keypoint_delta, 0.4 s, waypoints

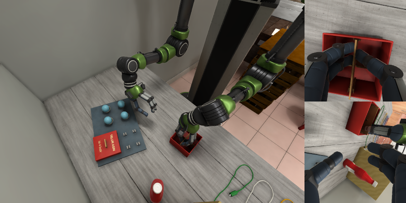R -15 569 367, 62 53 -58, 64 -77 -1, 40, tips 0 -29 145, 12 28 147, -12 28 147. L 145 636 246, -8 96 -28, -73 14 67, 0, tips 0 7 145, 12 -7 146, -12 -7 146. Base. Camera 702, 0 80 60, 100 0 0

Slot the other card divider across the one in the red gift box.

R500500500497504500503497499t500500500i500500500m500500500 L501515500499500501499500501t500480490i500520489m500518491 B500500500
